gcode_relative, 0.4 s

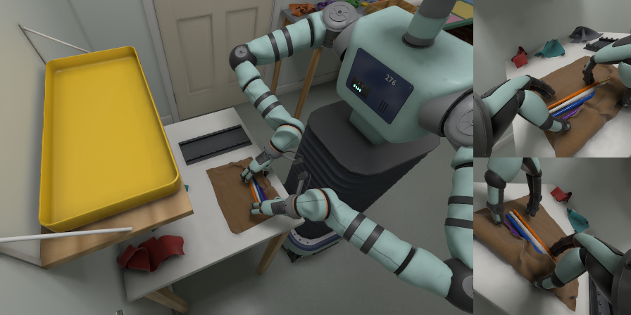R 425 -19 15, 2 0 -100, 100 0 2, 58, tips 13 4 105, 18 74 105, 4 74 105. L 448 82 27, -9 -49 -87, -99 14 3, 58, tips 12 -4 105, 18 -74 106, 3 -74 105. Base. Camera 676 337 709, -26 -53 -80, -91 40 3

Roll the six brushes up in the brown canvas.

T1 G91 G1 X0.0 Y0.0 Z0.0 A0.0 B0.0 C0.0 S57.6
T2 G91 G1 X0.1 Y-0.2 Z-7.5 A0.0 B-0.5 C0.0 S57.9
